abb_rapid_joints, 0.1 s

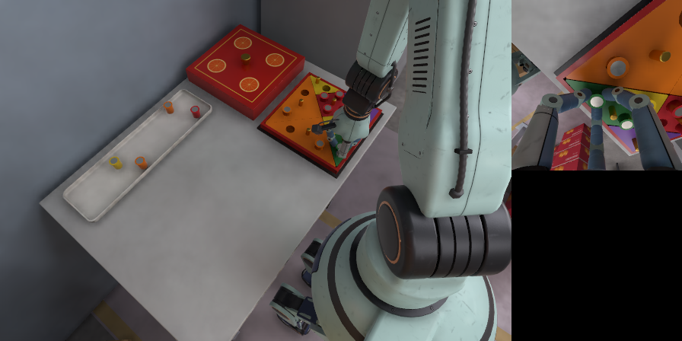R joints 51 32 138 47 8 -31, 179 -254 818, 0 0 -100, 41 -91 0, 19, tips 0 -17 146, 15 9 146, -15 9 146. Torso joints 285. Base. Camera 84 231 1514, 30 -37 -88, -79 -61 -1
MoveAbsJ [50.8,32.0,137.9,46.9,7.9,-31.2], vmax, fine, tool0;
g_MoveTo 18.8;
Set_thumb [0.0,-17.4,146.0];
Set_index [15.2,8.9,146.1];
Set_middle [-14.9,8.6,146.0];
Set_torso [285.4];
Set_base [0.0,0.0,0.0];

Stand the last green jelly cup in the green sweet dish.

MoveAbsJ [50.7,31.8,137.9,46.0,8.1,-30.1], vmax, fine, tool0;
g_MoveTo 4.7;
Set_thumb [0.0,-15.4,145.1];
Set_index [12.2,6.9,145.1];
Set_middle [-11.9,6.6,145.0];
Set_base [0.0,-0.1,0.0];
